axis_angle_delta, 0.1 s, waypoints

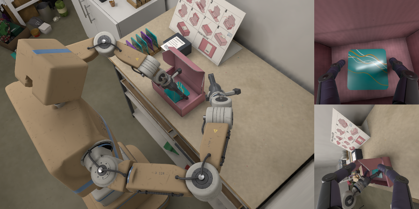R 553 -198 1078, 49 65 -58, -22 -55 -81, 53, tips 0 -35 146, 0 35 146. L 528 -4 870, 47 -4 -88, -8 -100 0, 112, tips 0 65 146, 0 -64 147. Base. Camera 60 -624 1968, 25 48 -84, 79 -60 -11

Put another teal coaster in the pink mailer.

right position: 0.0 0.1 0.0; rotation: -0.63 -0.71 -0.33 0.5; gripper: 5.4; thumb: 0.0 0.0 0.0; index: 0.0 0.0 0.0
left position: -0.8 0.6 2.0; gripper: 11.3; thumb: 0.0 0.0 0.0; index: 0.0 0.0 0.0
base: 0.0 0.0 0.0
